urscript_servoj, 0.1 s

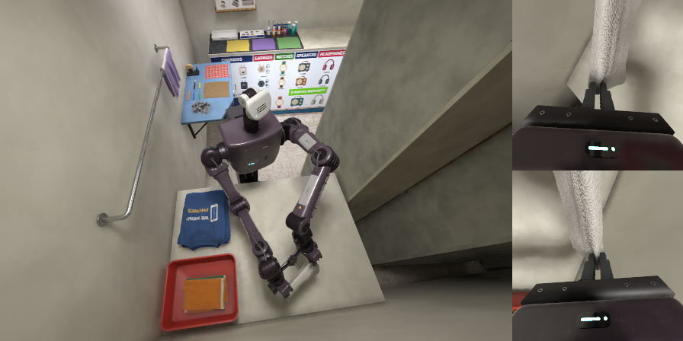R joints 43 -9 1 74 3 -85 -107, 731 -136 235, 52 16 -84, 80 25 55, 8. L joints 111 0 -125 68 -62 -1 87, 676 38 236, 52 15 -84, -80 -25 -55, 8. Torso joints 770. Base. Camera 656 -226 1212, -48 20 -85, 40 92 -2
servoj([0.7494, -0.1620, 0.0204, 1.2950, 0.0472, -1.4765, -1.8594]) # right
rq_move(236) # right
servoj([1.9428, -0.0025, -2.1742, 1.1900, -1.0866, -0.0175, 1.5136]) # left
rq_move(236) # left
set_torso([0.770])
set_base([0.000, 0.000, 0.0000])

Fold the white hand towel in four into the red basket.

servoj([0.7425, -0.1633, 0.0170, 1.3011, 0.0556, -1.4560, -1.8487]) # right
rq_move(245) # right
servoj([1.9162, 0.0138, -2.1431, 1.1675, -1.0996, -0.0528, 1.4607]) # left
rq_move(242) # left
set_base([0.000, 0.000, 0.0001])
